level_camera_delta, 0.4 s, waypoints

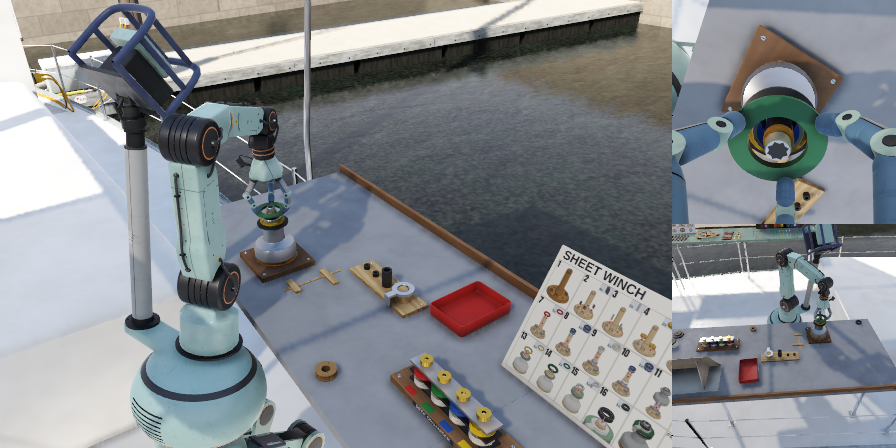R -224 756 1489, 1 100 1, 87 -1 50, 71, tips 0 -45 145, 35 18 145, -39 24 146. Base. Camera 941, -2 49 87, 100 5 0

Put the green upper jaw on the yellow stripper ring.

R502519499500500500485t500534489i459478477m544473478 B500500500
